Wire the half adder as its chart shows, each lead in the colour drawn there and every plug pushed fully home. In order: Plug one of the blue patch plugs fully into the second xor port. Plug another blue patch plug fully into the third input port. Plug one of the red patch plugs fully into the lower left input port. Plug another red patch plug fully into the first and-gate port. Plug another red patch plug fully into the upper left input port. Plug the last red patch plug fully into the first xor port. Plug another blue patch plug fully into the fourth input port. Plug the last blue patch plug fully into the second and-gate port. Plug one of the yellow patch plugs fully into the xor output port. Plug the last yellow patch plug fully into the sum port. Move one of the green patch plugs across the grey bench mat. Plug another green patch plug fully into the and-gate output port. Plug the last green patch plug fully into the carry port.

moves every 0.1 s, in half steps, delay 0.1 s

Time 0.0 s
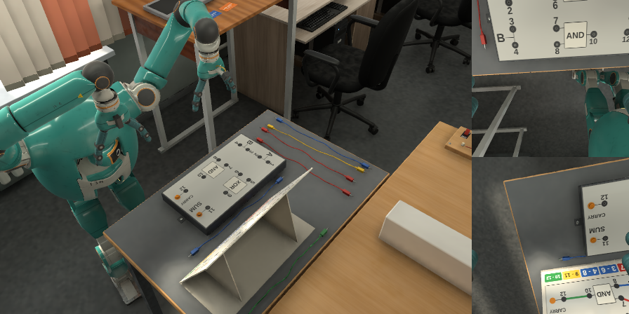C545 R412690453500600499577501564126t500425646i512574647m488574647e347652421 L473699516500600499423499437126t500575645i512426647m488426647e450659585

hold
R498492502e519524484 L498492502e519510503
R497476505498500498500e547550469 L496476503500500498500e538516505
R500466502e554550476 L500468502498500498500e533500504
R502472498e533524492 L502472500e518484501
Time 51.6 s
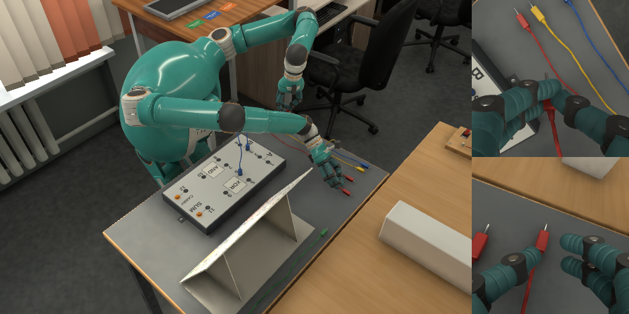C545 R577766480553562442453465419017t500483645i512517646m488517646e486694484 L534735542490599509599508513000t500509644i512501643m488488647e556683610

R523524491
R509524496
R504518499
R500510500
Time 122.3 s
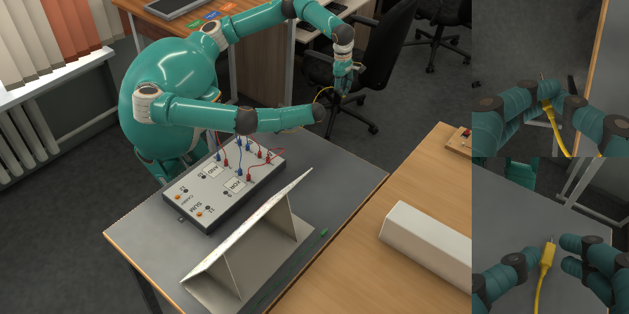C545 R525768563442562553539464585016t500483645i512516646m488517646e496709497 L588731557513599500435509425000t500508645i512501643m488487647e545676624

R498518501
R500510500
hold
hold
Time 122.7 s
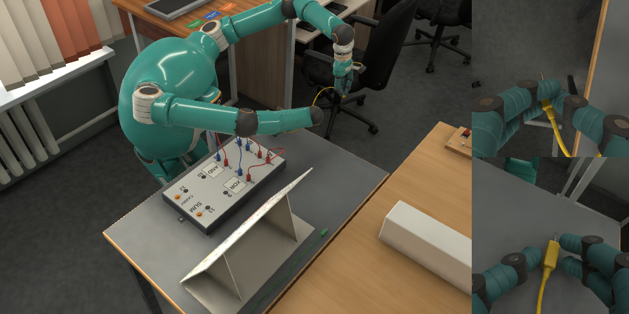C545 R524771564442562553539464585016t500483645i512516646m488517646e496711497 L588731557513599500435509425000t500508645i512501643m488487647e545676624

Rt500503500i500496500m500497500
R502504499t500504500i500495500m500496500
R502506499t500504500m500496500
Rt500504500i500495500m500496500
R501506502t500504500i500495500m500496500
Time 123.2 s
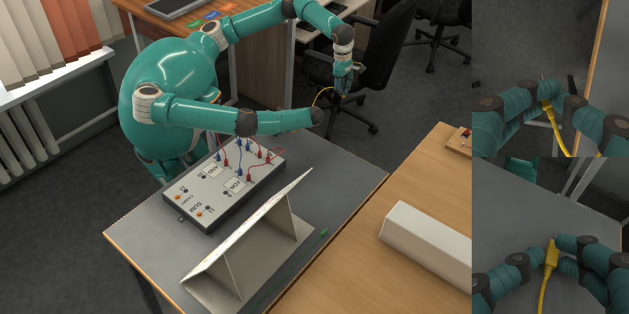C545 R524772564442562553539464585009t500487645i512512647m488513646e496711497 L588731557513599500435509425000t500508645i512501643m488487647e545676624

Rt500504500i500495500m500495500
Rt500499500i500495500m500501500
Rt500505498i500496498m500495498
Rt500516492i500489494m500486494
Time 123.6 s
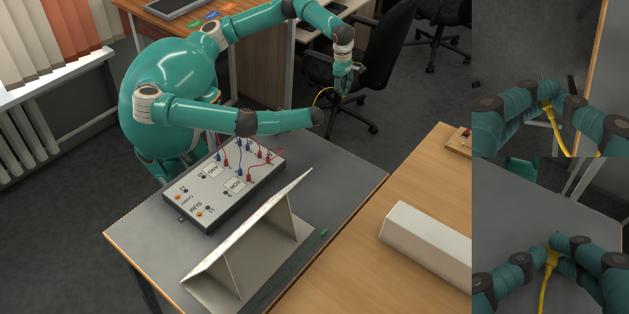C545 R524772563442562553539464585004t500488645i512506647m488513647e496711497 L588731557513599500435509425000t500508645i512501643m488487647e545676624

R501502502t500526485i500483489m500478489
R501498502t500525484i500483490m500476488
R500490500t500524486m500475488
R500466500496498495500t500520489i500490495m500476488 L495494498501498502500
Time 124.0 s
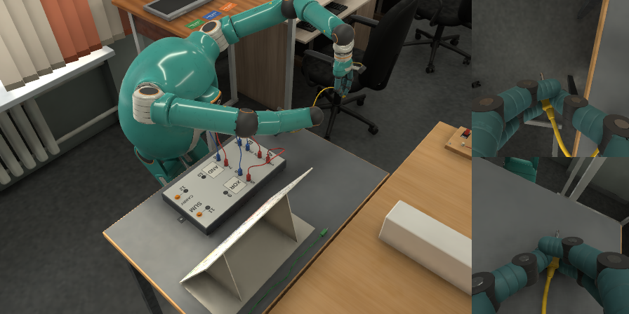C545 R524772564442562553539464585000t500493643i512498642m488513647e496711497 L588731557513599500435509425000t500508645i512501643m488487647e545676624

R499446498492494488500t500514493i500495498m500480491 L488488494501494506500
R495438494488484484500t500508497i500499500m500484493 L483484493502492508500
R495442489488474484500t500507497i500499500m500485494 L480484492502492508500
R495446489489470483500i500499500 L480482490502492508500
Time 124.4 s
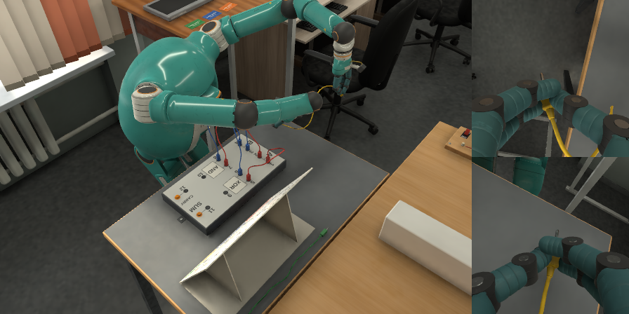C545 R523760562444571543529467590000t500492644i512499643m488513647e496701496 L585728556508600502438507422000t500508645i512501643m488487647e545675622

R494448487489470483500 L480482490503492510500
R493448486491470482500 L480480490503490510500
R494450487491470482500 L480480490502492508500
R494452487493470481500e488444508 L480480492502492508500
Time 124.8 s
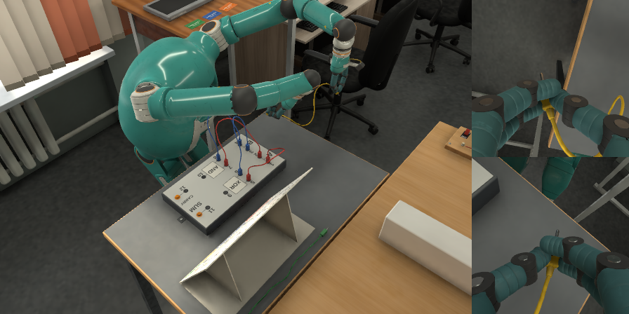C545 R522749559447581525503472596000t500492644i512499643m488513647e495689499 L580724554501600504443504418000t500508645i512501643m488487647e544673619

R494454487495470480500e487444504 L480482492500492509500
R493454486495470480500 L480482492500490509500
R493454486496470482500 L479482493503490510500e494488487
R495454485498470481500 L478482491503492510500
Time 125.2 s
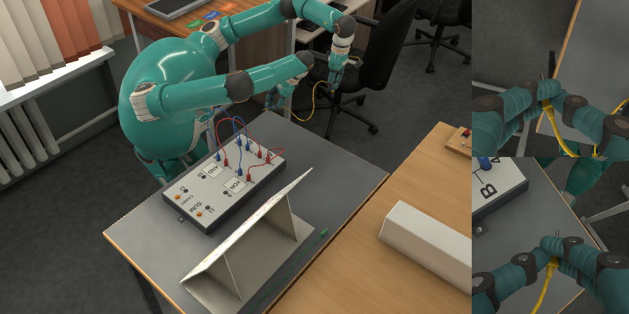C545 R521739556456589510477478595000t500492644i512499643m488513647e493677499 L576720552495600504449501414000t500508645i512501643m488487647e543672616

R492456484499470480500 L480482490500492509500
R492456484501472479500 L480484492500492509500
R494458483502472481500 L479484493500492509500
R495460480502470481500 L479484493500490509500
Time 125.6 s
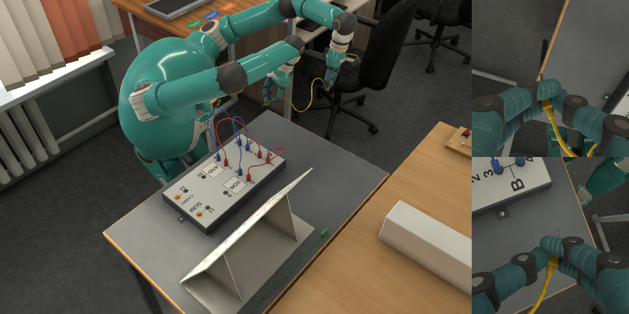C545 R519729552469595501453484587000t500492644i512499643m488513647e488667496 L571716550487599504455498411000t500508645i512501643m488487647e542670613

R495460480502470481500 L478486491500490509500
R496464478505470482500 L476486492500492509500
R498466477507470481500 L477488493500492509500
R497468475507470481500 L477488493500492509500
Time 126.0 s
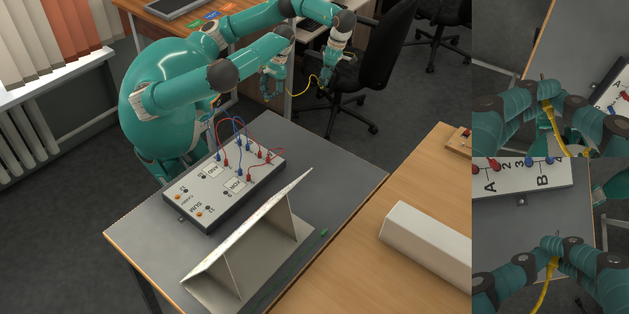C545 R519721547483599499432490573000t500492644i512499643m488513647e482661491 L566713549481598503461495408000t500508645i512501643m488487647e542669612

R499468474507470483500 L477490493500492509500
R499472471510470484500 L476490492498492510500
R501476470510470484500 L476492492498490510500
R502478468510470484500i500498499m500484493 L475494494500490509500
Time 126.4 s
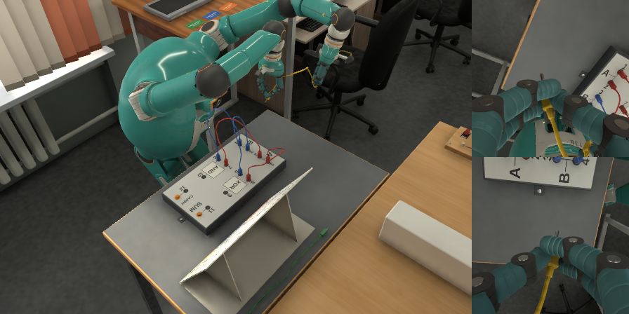C545 R519714541497600503416496555000t500492644i512499643m488513647e476659481 L560710547474596500468491406000t500508645i512501643m488487647e542669612

R503480465513472485500 L475494494500492509500
R504484462513472485500 L475496494498492510500
R505488460514470487500 L472498493498492510500
R509492458515470486500 L473498495498492510500
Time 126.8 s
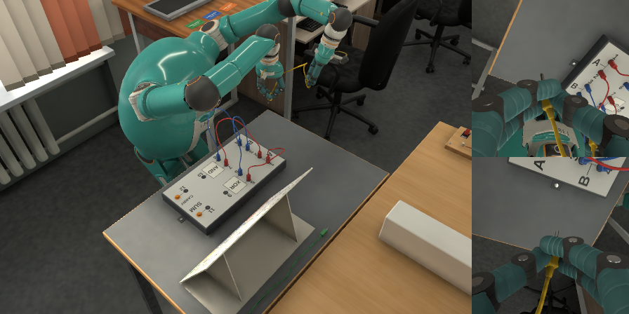C545 R520710534508599512406503534000t500492644i512499643m488512647e469661470 L554710546467594498475489404000t500508645i512501643m488487647e542669614

R510498455516470488500 L471500494498492510500
R510500453516470488500 L471500494498490510500
R512502452517470489500 L472500493497490508500
R514502451518470491500 L471502496497492508500
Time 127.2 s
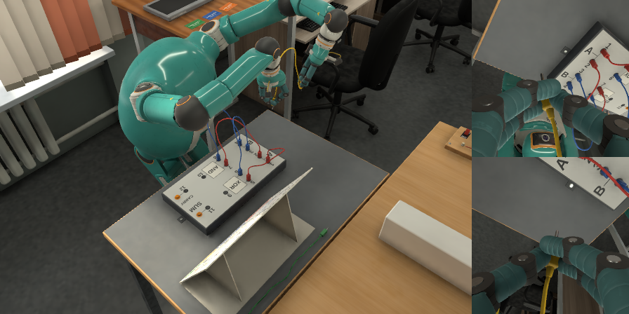C545 R522709524513595527401510513000t500492644i512499643m488512647e462668459 L548709544461592494483486402000t500508645i512501643m488487647e542669616

R515502453518470491500 L473502495498492510500
R511502459516474492500 L476500496498492510500t500491496m500518491
R509502464513478494500e488520484 L479500497499492507500
R507502474510484497500e493512490 L483500497e498494510
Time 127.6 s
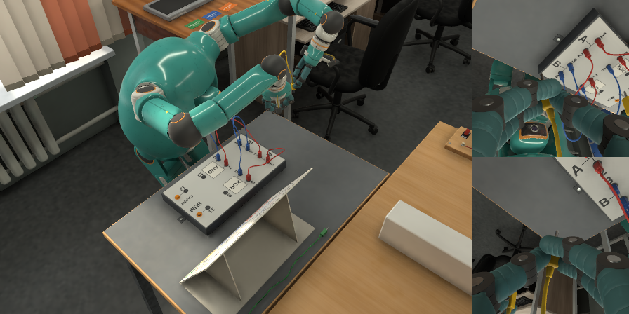C545 R525709514512590541401516493000t500492644i512499643m488512647e458676452 L542709543456589490490484402000t500508645i512501643m488487647e543670619

R507502481508488498500 L490500498497498504500
R504500489 L495500498
hold
hold
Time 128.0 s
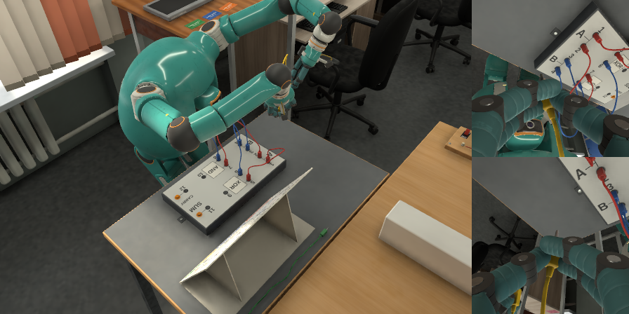C545 R526710511509588546402517487000t500492644i512499643m488512647e457679450 L540710543454588488492482402000t500508645i512501643m488488647e543670620

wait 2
B500500499
B500499493
B500497483
B501495470
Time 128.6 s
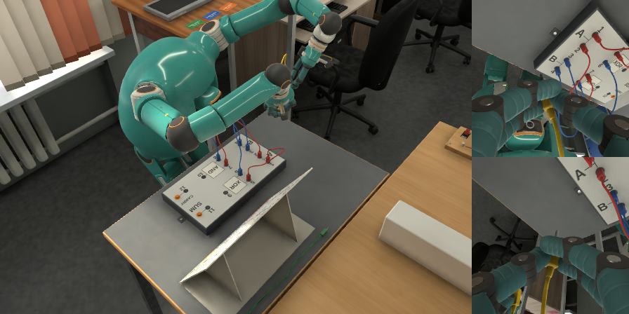C545 R526710510510588546402517488000t500492644i512499643m488512647e456678450 L540710542454588488491482402000t500508645i512501643m488488647e543670619

B501493458
Rt500508497m500483492 L499500498 B501491448
B501490440
B502489433
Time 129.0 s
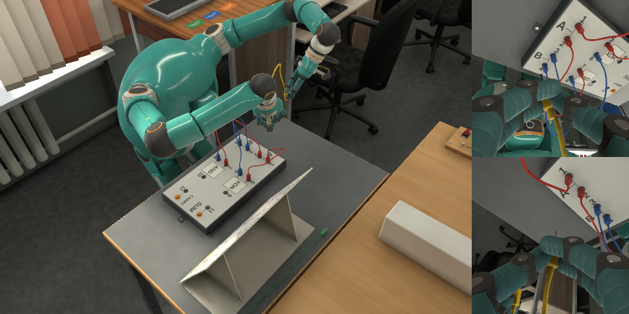C545 R516710496515588544402517500000t500492644i512499643m488512647e439678445 L534710526453588494479482404000t500508645i512501643m488488647e546670602

B502488428
B501487425
B501487425
B501488428
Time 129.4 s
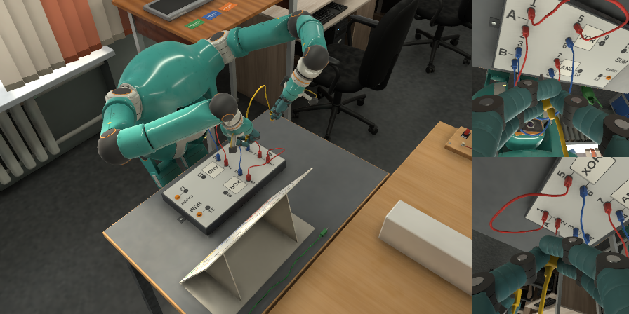C545 R495710474525588540404517521000t500491645i512499643m488512646e408678440 L518710499452588505459482411000t500508645i512501643m488488647e547670571

L500500500498498499500 B501489432
L502500501 B501490437
L502500501500500500500 B502491445
B502493455
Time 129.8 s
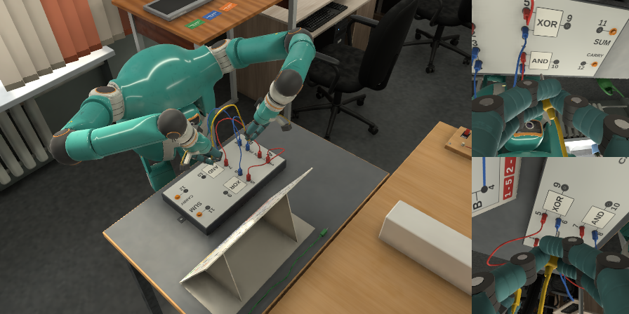C545 R469710457533588534411517541000t500491645i512499643m488512646e378678443 L497710477455588514441482421000t500508645i512501643m488488647e541670541

B501494466
B500496477
B500499490
hold
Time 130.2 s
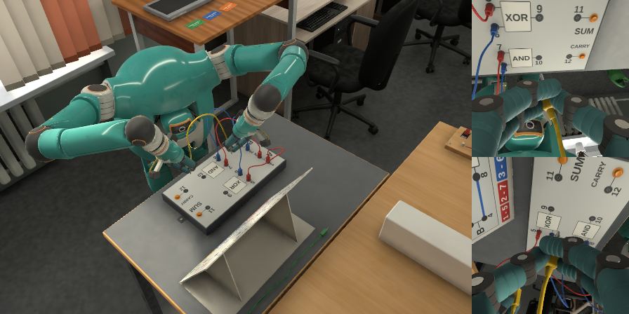C545 R455710451536588530416517551000t500491645i512499643m488512646e362678447 L485710467457588519433483428000t500508645i512501643m488488647e536670526

L504500502
hold
hold
hold
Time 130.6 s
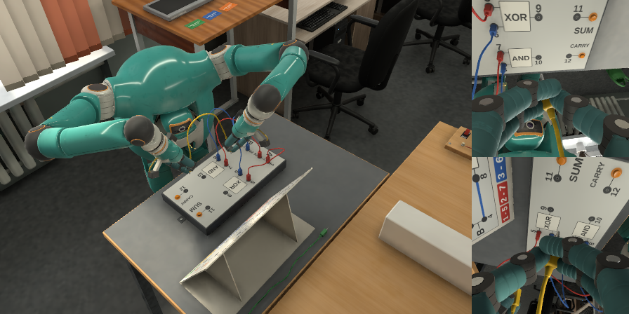C545 R455710451536588530416517551000t500491645i512499643m488512646e362678447 L485710467457588519433482428000t500508645i512501643m488488647e536670526

R504530502501500498500 L497530501501500503500
R508562506504500497500 L496564503502500505500
R511586505505500494500 L494590504504498506500
R512596508504498491500 L492602503503498508500
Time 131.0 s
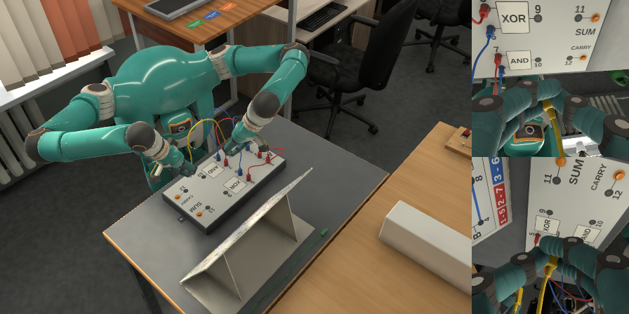C545 R455716452537588531416518551000t500491645i512499643m488512646e361682446 L484716468455587520433482428000t500508645i512501643m488488647e538673526

R511604510506498492500 L491608505503500508500e517548497
R513602510506500492500 L490606506503500508500
R514590509506500492500 L489594504502498510500t500488494i500503498m500520490
R512576508506500492500 L489578504504498511500t500491496i500501499m500518492
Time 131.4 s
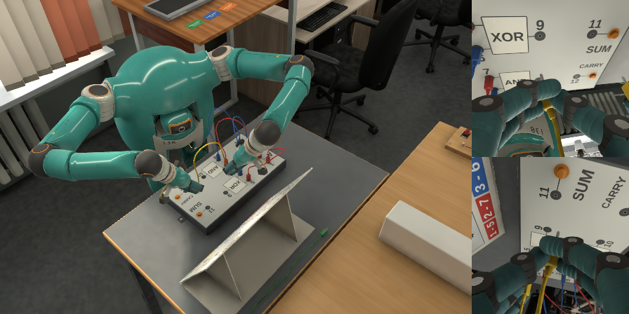C545 R458738453542584535417521551000t500491645i512499643m488512646e359694444 L482740469450584522434480427000t500508645i512501643m488488647e541684525

R510556507506500492500e496530498 L489558504504500511500
R508540506504500491500 L489542504503500508500
R505520504 L493522501500500504500
hold
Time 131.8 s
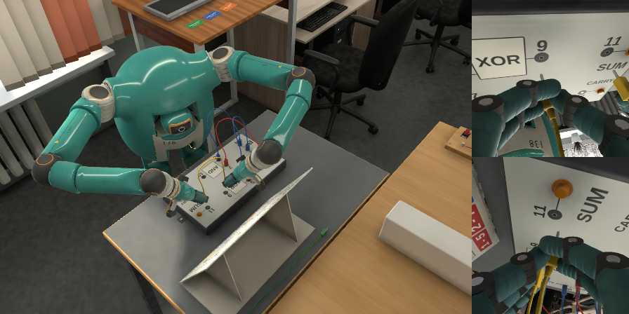C545 R461752455547579539418524552000t500491645i512499643m488512646e359702443 L480753470444579524437477426000t500508645i512501643m488488647e543693524

hold
hold
hold
hold
